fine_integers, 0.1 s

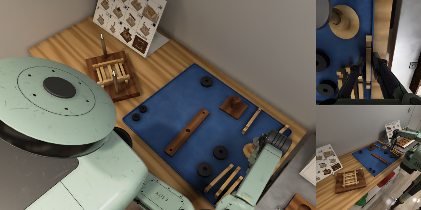R 604 -339 35, 0 -1 -100, -1 -100 1, 23. Base. Camera 54 -348 1046, 42 39 -82, 70 -71 2
60391,-33949,3519,31354,-91,-1,2322,0,0,0

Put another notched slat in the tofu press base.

60390,-33948,3542,31355,-86,2,25,-21,-2,3
